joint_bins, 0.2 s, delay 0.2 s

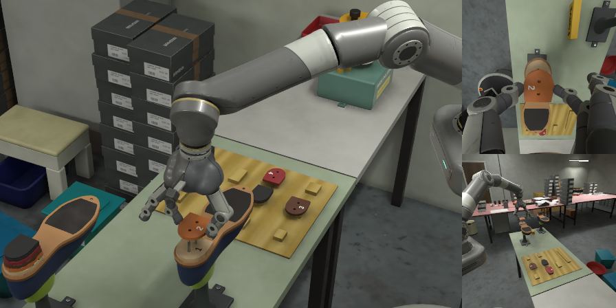R joints -34 53 -20 60 -9 82 20, 715 278 282, 2 -3 -100, 88 -47 3, 56, tips 0 -41 176, 30 100 175, 0 38 178, -30 106 172. Torso joints 857. Base. Camera 652 1450 1273, -1 -82 -57, -100 0 2

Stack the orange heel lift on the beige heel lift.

128 128 128 128 128 128 128 68 128 128 128 128 128 128 128 128 128 128 128 128 128 128 128 128
